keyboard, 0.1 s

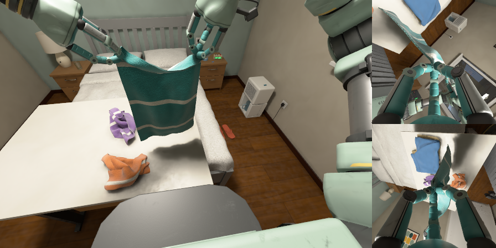R 35 152 419, -31 91 29, -35 17 -92, 0, tips 0 -6 146, 9 7 147, -6 2 146. L -186 151 384, 60 72 36, -15 -34 93, 0, tips 0 8 148, 4 -8 146, -7 -3 147. Base. Head -8 48. Camera 1458, 0 74 67, 100 0 0

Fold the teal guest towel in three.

R> r10 z37 L> r10 z41
